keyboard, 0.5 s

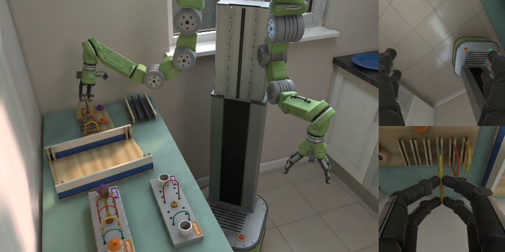R -503 787 1447, -25 96 -11, 41 0 -91, 0, tips 18 -9 146, 18 7 146, -18 8 146, -18 -8 146. L 422 846 970, 0 100 0, -93 0 36, 126, tips 18 74 147, 18 -74 147, -18 -74 147, -18 74 147. Base. Camera 974, -1 55 84, 100 1 0

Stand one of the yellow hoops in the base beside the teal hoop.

R> d48 r45 s93 e1 x1
